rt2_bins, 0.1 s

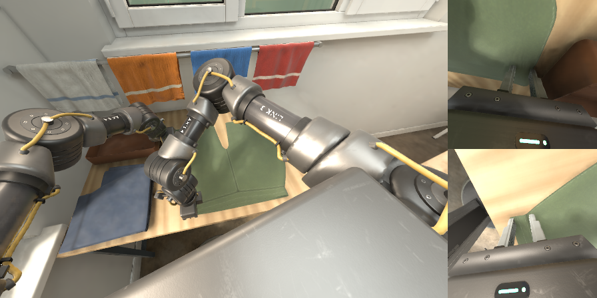R 319 4 15, 0 0 -100, 97 -24 0, 29. L 707 12 17, 45 -12 -88, 25 97 -1, 29. Base. Head -25 53. Camera 116 -32 608, 55 -26 -79, -42 -91 0

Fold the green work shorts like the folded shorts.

0 128 128 128 128 128 128 201 128 128 128 128 128 128 200 128 128 128 128 128
